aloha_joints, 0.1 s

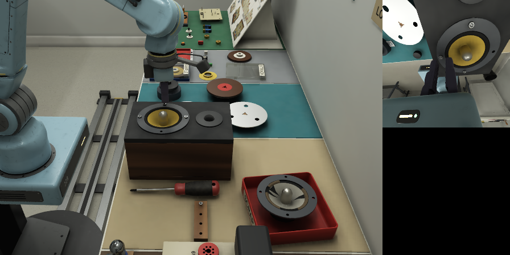R joints 6 11 1 109 -20 69 149, 476 -39 160, 1 -1 -100, 13 -99 1, 15. Torso joints 382. Base. Camera 570 -805 641, -3 80 -60, 100 4 -1
[0.101, 0.199, 0.011, 1.903, -0.344, 1.212, 2.593, 0.21, 0.382, 0.000, 0.000, 0.000]

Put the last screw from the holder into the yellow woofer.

[0.168, 0.223, 0.032, 1.830, -0.366, 1.270, 2.230, 0.21, 0.382, 0.000, 0.000, 0.000]
